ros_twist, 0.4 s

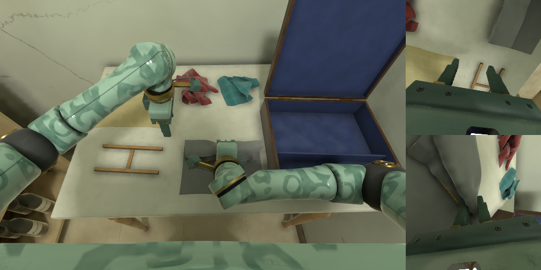R 410 -59 42, 76 0 -65, 65 0 76, 18. L 463 101 101, 0 0 -100, -100 0 0, 60. Base. Head 0 58. Camera 133 0 566, 53 0 -85, 0 -100 0

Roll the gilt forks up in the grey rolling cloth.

right_twist: {linear: {x: 0.005, y: -0.001, z: 0.017}, angular: {x: 0.00, y: -0.56, z: 0.00}}
right_gripper: {position: 0.015}
left_twist: {linear: {x: 0.000, y: 0.000, z: 0.000}, angular: {x: 0.00, y: 0.00, z: 0.00}}
left_gripper: {position: 0.060}
cmd_vel: {linear: {x: 0.000, y: 0.000}, angular: {z: 0.000}}
head: {pan: 0.00, tilt: 0.00}
